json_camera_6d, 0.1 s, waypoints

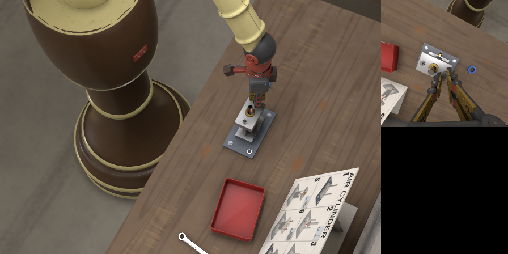R 193 -78 1827, 8 43 90, 2 -90 43, 13. Camera 1767, -8 -43 -90
{"arm": {"position": [0.193, -0.078, 1.827], "rotation": [-0.997, 0.016, 0.077, 0.019, -0.903, 0.430], "gripper": 0.013}}

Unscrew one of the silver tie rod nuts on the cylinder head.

{"arm": {"position": [0.192, -0.081, 1.828], "rotation": [-0.876, 0.459, -0.148, -0.476, -0.777, 0.412], "gripper": 0.010}}
